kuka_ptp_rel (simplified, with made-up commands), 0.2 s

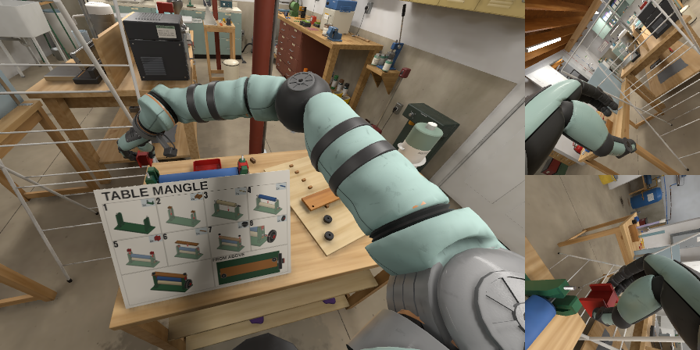R joints 106 36 -99 66 -82 35 139, 668 -12 225, 41 -12 -91, 28 96 0, 25, tips 13 18 104, 18 55 106, 3 56 105. L joints 115 116 -101 124 -126 46 -143, 496 398 361, 39 0 -92, -92 0 -39, 46, tips 12 -10 105, 17 -69 106, 3 -69 105. Torso joints 231. Base. Head -31 37. Camera 141 -44 599, 59 -42 -69, -52 -85 7

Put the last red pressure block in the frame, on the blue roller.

R: PTP_REL {A1 -0.87, A2 -0.40, A3 0.54, A4 -0.71, A5 0.58, A6 0.13, A7 -1.18}
R: GRIP(10.0)
L: PTP_REL {A1 -0.01, A2 -0.05, A3 -0.01, A4 -0.03, A5 -0.01, A6 0.00, A7 0.02}
L: GRIP(46.1)
